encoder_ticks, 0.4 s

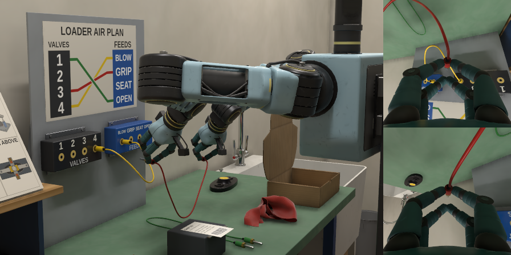R joints 98 32 -115 104 48 -82 24, 573 -179 1102, 61 -36 -71, 51 86 0, 7, tips 19 -9 130, 19 15 130, -19 5 130, -19 -6 130. L joints 102 54 -111 126 45 -58 -14, 532 138 1152, 69 -16 -71, 22 97 0, 7, tips 18 12 130, 19 -11 130, -19 -7 130, -19 4 130. Torso joints 860. Base. Camera -412 1306 1444, 56 -81 -15, -82 -57 0
3168,2407,735,3235,2589,1114,2318,7,19,-9,130,19,15,130,-19,5,130,-19,-6,130,3209,2665,791,3480,2555,1385,1885,7,18,12,130,19,-11,130,-19,-7,130,-19,4,130,860,0,0,2048

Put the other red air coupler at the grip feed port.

3200,2366,756,3212,2597,1242,2151,0,19,6,123,20,-10,119,-19,-16,118,-19,16,118,3199,2625,801,3368,2568,1348,1928,0,18,0,125,21,8,120,-19,12,120,-19,-15,119,862,0,0,2048
